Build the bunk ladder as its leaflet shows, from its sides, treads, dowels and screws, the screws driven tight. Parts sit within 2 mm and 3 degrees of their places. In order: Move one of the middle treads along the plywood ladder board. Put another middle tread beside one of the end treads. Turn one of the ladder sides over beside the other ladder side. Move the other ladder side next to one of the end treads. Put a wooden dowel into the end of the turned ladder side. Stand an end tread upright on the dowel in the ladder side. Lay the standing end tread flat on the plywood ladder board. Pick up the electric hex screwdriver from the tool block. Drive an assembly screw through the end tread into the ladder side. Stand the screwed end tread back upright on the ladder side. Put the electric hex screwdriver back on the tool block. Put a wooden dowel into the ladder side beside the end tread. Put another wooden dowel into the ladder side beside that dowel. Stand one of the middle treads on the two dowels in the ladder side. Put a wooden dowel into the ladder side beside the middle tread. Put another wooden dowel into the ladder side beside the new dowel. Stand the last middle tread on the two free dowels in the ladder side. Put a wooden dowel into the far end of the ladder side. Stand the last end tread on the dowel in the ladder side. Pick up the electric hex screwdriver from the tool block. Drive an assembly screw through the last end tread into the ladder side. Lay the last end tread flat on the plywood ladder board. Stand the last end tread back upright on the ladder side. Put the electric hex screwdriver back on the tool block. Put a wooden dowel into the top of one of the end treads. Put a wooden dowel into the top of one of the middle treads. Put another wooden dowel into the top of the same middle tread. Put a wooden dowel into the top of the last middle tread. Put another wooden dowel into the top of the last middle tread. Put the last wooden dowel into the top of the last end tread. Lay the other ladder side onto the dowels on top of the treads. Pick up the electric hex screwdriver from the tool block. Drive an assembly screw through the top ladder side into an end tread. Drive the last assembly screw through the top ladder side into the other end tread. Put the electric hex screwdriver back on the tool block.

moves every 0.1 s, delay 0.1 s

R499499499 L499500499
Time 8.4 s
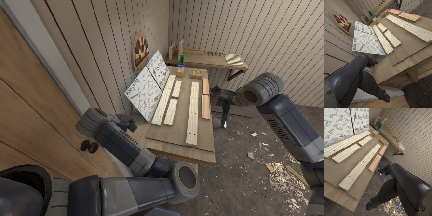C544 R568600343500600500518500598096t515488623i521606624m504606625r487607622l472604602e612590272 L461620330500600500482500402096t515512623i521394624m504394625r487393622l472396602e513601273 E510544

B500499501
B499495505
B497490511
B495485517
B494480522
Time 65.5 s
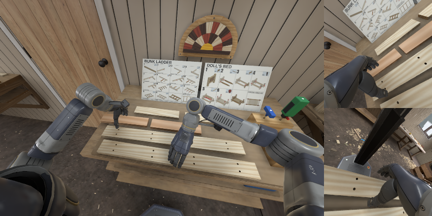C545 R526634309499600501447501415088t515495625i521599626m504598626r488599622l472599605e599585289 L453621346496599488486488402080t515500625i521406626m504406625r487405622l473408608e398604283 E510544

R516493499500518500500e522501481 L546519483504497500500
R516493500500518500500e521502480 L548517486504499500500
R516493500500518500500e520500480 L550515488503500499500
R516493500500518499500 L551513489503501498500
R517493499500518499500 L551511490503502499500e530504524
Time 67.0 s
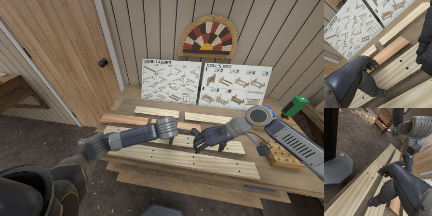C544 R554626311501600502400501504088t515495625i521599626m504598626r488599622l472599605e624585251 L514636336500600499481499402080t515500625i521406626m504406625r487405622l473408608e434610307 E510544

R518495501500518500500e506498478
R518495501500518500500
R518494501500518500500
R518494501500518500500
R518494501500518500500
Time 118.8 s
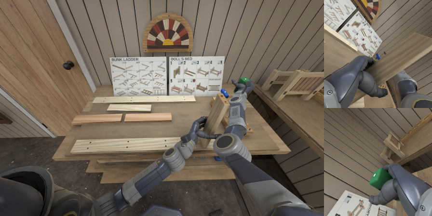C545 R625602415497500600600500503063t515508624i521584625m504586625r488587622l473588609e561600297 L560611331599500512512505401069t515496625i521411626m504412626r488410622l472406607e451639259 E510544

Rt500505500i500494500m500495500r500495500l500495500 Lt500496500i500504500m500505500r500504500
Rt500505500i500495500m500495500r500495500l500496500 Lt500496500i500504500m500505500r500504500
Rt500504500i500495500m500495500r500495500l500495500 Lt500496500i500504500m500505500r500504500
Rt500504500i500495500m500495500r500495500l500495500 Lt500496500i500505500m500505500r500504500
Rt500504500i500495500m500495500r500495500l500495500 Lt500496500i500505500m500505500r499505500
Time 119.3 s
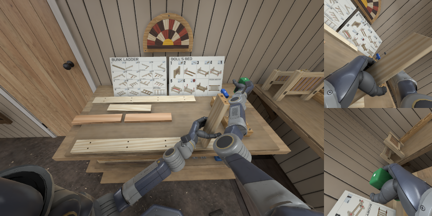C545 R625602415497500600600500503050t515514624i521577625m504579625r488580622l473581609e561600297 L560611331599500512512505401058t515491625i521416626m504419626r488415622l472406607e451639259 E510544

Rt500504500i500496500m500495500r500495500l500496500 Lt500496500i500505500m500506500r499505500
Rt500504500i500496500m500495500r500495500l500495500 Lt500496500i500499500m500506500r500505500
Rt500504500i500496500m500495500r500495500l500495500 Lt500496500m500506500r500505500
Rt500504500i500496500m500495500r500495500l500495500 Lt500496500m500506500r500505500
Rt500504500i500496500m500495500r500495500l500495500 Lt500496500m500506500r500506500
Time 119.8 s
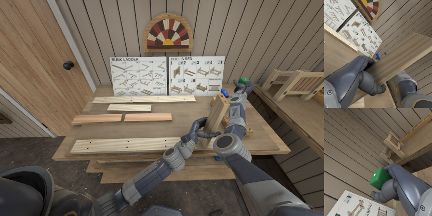C545 R625602415497500600600500503037t515519624i521571625m504572625r488573622l473573609e561600297 L560611331599500512512505401048t515485625i521418626m504427626r487422622l472406607e451639259 E510544

Rt500504500i500496500m500495500r500495500l500495500 Lt500500499i500501500m500501500r500501500l500506502
Rt500504500i500496500m500495500r500495500l500495500 Lt502477495i500513498m500506497r500504499l500508503
Rt500504500i500496500m500495500r500495500l500495500 Lt504455483i500525495m500512494r501507498l500508502
Rt500505500i500496500m500495500r500495500l500495500 Lt507443471i500532491m500518492r501510498l500505501
Rt500502500i500496500m500494500r500495500l500499500 Lt506448474r501510498
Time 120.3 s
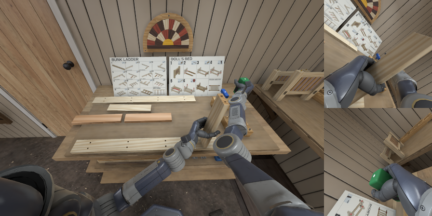C545 R625602415497500600600500503025t515524624i521565625m504564626r488565622l472566609e561600296 L561611330599500512512505401036t516477622i521423624m504430624r488425621l472412609e451639259 E510544

Rt500499500i500496500m500494500r500495500l500501500 Lt505452477i499529493r500510498l500505501
Ri500496500m500494500r500495500 Lt504454478m501517495r500510498
Ri500496500m500494500r500495500 Lt504453477
Ri500496500m500494500r500495500
Ri500496500m500494500r500495500
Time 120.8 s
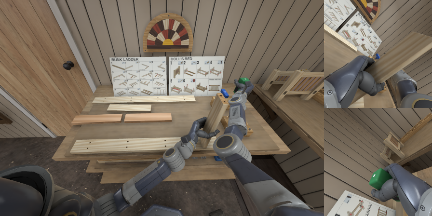C545 R625602415497500600600500503018t515524624i521559625m504555626r488557622l472566609e561600297 L561611331599500512512506401035t517476622i520423624m504431624r487426621l472414609e451639259 E510544

Rt501514497i500495498m500497498r500495500l500499500
Rt504537486i499484493m501493495l500498500
Rt507553470i498474485m501489491l500497499
Rt508551467i498471483m501488492r501490495l501495499
Rt506545472m500493496r502488494l501494499
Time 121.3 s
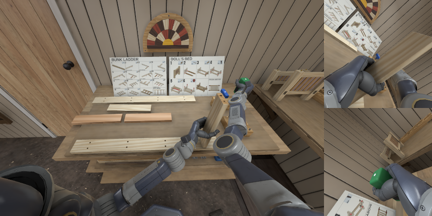C545 R625602415497500600600500503000t517536620i521554623m505545620r487554622l472566609e561600296 L560611331599500512512506401035t517476622i520423624m504431624r487426621l472414609e451639259 E510544

Rt505541475i498475487m500497499
Rr502492496l502495499
Rt504543474i499477489r501493497 Lt503452477r501510498l501503500
hold
R498497499
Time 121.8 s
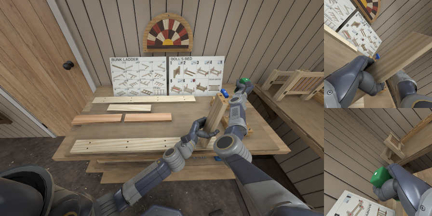C545 R625602415497500600600499503000t517535621i521553622m505544619r488550620l472563608e561601296 L560611331599500512512506401035t517476622i520423624m504431624r487426621l472414609e451639259 E510544

R498494499
R498488499i499475487l503496500 Ll500504501
R498480499
R500471497
R499469498
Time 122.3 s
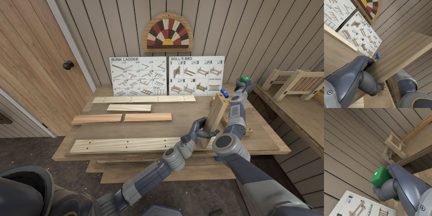C545 R625597415497499600600499503000t517535621i521553622m505544619r488550620l472563609e557598298 L560611330599500512512505401035t516476622i520423624m504431624r487426621l472415609e451639259 E510544

R499467499
R499466499t503543474i499476489l503496499 Lt503452477l501503500
R499471498
R499479498
R499488499i499474486r501493497
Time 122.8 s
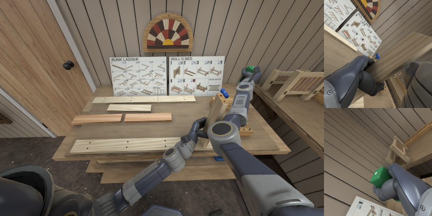C545 R625581415497500600600500503000t518536620i520555623m505543619r488550620l472562609e551586302 L561611330599499512512505401035t516476622i520423624m504431624r487426621l473415609e451639259 E510544

Lt503452478r501510498l500504501
hold
Rt502542475i499476488l503497499
hold
R499498498
Rt495522493i500487493m500497493r501493493l503490499 Lt502452478l500503500
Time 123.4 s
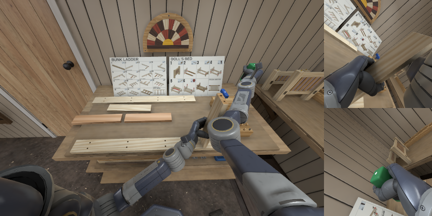C545 R625580415497500600600500503000t517536620i520553622m505543619r488550620l473562608e551585303 L561611331599500512512505401035t516476622i520423624m504431624r487426621l472415609e451639259 E510544

Rt492509502i499484490m500492490r502487490l507481492
Rm500493492r502489492
Rt494515499i498488493m500497497r501493496l506485493
Ri497489493m500498498r501495497 Lr501511497l500504501
Rt498521496i498488492l507491496
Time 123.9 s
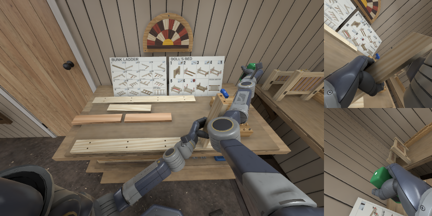C545 R625580415497500600600500503002t514527626i520549618m505539612r488543614l472554605e551585303 L561611330599499512512505401035t515476622i520423624m504431624r487426621l472416609e451639259 E510544

Rt498520497
hold
hold
hold
hold
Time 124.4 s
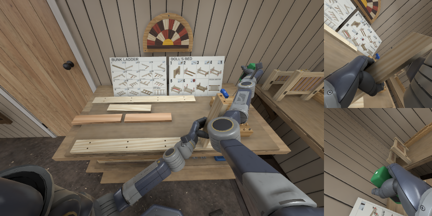C545 R625580415497500600600500503003t514526627i521549617m505539612r488543614l472554606e551585303 L561611330599499512512505401035t515476622i520423624m504431624r488427621l472416609e451639259 E510544

hold
Lt502453479m501516495l500503500
R497498498
hold
Ll499504501
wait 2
R501497495499498500500
R502496489498495499500
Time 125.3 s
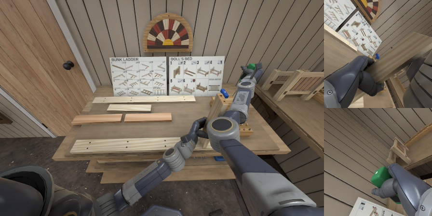C545 R625580415497500600600500503003t514526627i521549617m505539612r488543614l472554606e550585303 L561611331599499512512505401035t515476622i520423624m504431624r488427621l472416609e451639259 E510544

R501496480498491499500
R497498472498486499500
R490502464498483499500
R484505459499483499500
R479507456500483499500
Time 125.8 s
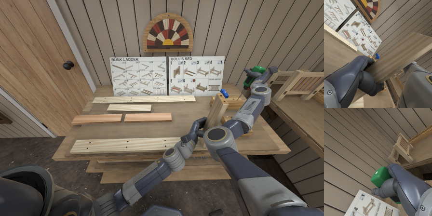C545 R623580401475503597597500525003t514526627i521549617m505539612r488543614l472554606e549600297 L560611331599500512512505401035t515476622i520423624m504431624r488427621l472416609e451639259 E510544

R477506454500483499500
R478505453500484499500 Ll500503500
R478504453501485499500
R479503453502486498500
R479501454502487498500e499518484
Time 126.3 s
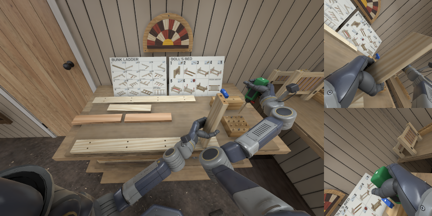C544 R611584376449503586586498551003t514526627i521549617m505539612r488543614l472554606e548615287 L561611331599499512512505401035t515476622i520423624m504431624r488427621l472416608e451639259 E510544

R479499456503488499500e498515485 Ll500504501
R480498460504489499500e498514485
R485499471503492499500e500511489
R490499482502495499500e500507493
R494498491e500503497
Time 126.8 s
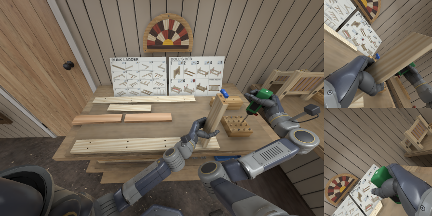C544 R601584356435500576576493565003t514526627i521549617m505539612r488543614l472554606e547621280 L561611331599499512512505401035t515476622i520423624m504431624r488427621l472416609e451639259 E510544

hold
hold
hold
hold
R498506499501500496500
R497513498501500493500
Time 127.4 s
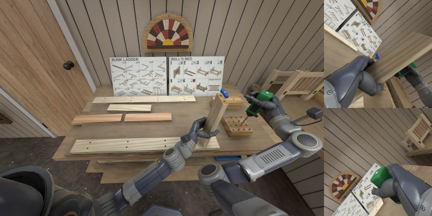C544 R600584355434499575575491566003t514526627i521549617m505539612r488543614l472554606e547622279 L561611331599499512512505401035t515476622i520423624m504431624r488427621l472416609e451639259 E510544

R498513498501500494500
R499508499 Lt503453479l500503500
R498505499
R498502499
R499501499
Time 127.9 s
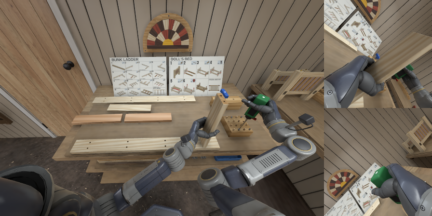C544 R600590354434502575574486566003t514526627i521549617m505539612r488543614l472554606e546624276 L561611331599499512512505401035t515476622i520423624m504431624r488427621l472416608e451639259 E510544

R499501499 Ll499504501
R499502499499500500500
R499503500
R499504500
R499505500
